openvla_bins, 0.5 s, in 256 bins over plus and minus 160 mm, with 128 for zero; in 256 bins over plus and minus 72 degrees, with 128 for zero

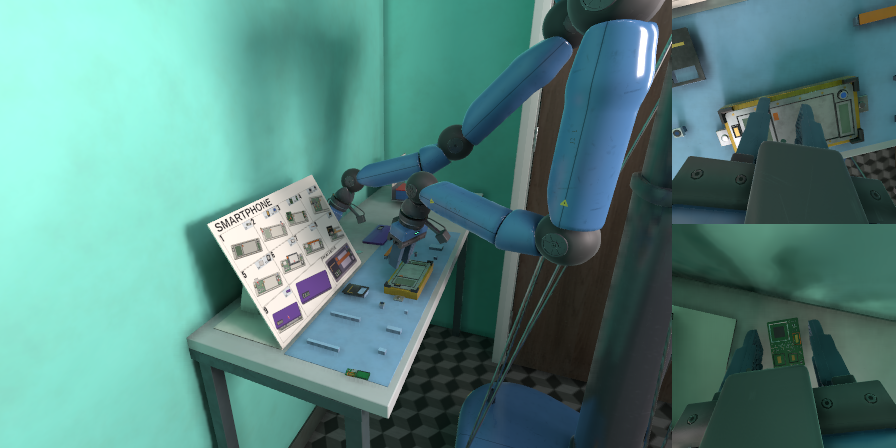R -56 42 1264, -49 80 35, 8 -36 93, 50. L 168 95 1011, -14 81 57, 76 -28 58, 30. Base. Camera 1309, -5 -93 -36

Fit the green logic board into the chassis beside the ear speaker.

128 130 128 129 128 128 136 91 163 44 126 110 122 81 128 128 128
